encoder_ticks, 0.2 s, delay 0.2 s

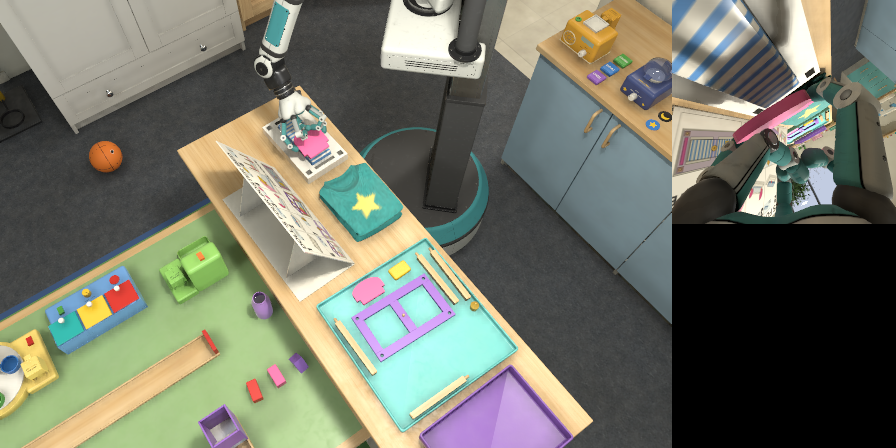R joints -31 52 106 52 53 -151, 348 360 109, -53 42 -74, -53 51 67, 39, tips 0 28 101, 52 -16 147, 16 22 108, -16 22 108, -51 -17 147. Torso joints 801. Base. Camera 33 1398 1518, 12 -47 -87, -98 -19 -3
1695,2638,3256,2643,2654,335,39,0,28,101,52,-16,147,16,22,108,-16,22,108,-51,-17,147,801,0,0,2048

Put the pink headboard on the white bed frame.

1575,2565,3281,2485,2516,585,39,0,28,101,38,-15,145,16,22,108,-16,21,109,-37,-16,145,801,0,0,2048
